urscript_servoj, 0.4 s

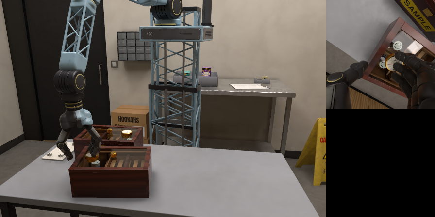R joints 14 75 9 80 -17 29 -136, 774 -94 951, -4 3 -100, -76 65 4, 62, tips 0 -43 176, 30 42 178, 0 42 178, -30 41 178. Torso joints 889. Base. Camera 1521 530 1394, -90 -34 -28, -35 94 0
servoj([0.2462, 1.3069, 0.1624, 1.3913, -0.2897, 0.5064, -2.3706])
rq_move(152)
set_thumb([0.000, -0.043, 0.176])
set_index([0.030, 0.042, 0.178])
set_middle([0.000, 0.042, 0.178])
set_ring([-0.030, 0.041, 0.178])
set_torso([0.889])
set_base([0.000, 0.000, 0.0000])

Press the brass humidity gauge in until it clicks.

servoj([0.2339, 1.2227, 0.1481, 1.4766, -0.3000, 0.4664, -2.3386])
rq_move(159)
set_index([0.030, 0.039, 0.178])
set_middle([0.000, 0.039, 0.179])
set_ring([-0.030, 0.040, 0.178])
